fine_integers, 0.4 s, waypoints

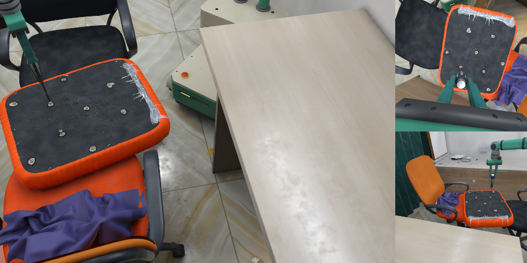R 797 -162 871, 0 0 -100, 45 89 0, 35. Camera 1284 775 1684, -51 -33 -79, -55 83 1
79733,-16247,87093,7198,30567,-25,3474

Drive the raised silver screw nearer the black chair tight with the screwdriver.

79762,-16298,86735,17701,25940,-25,2562
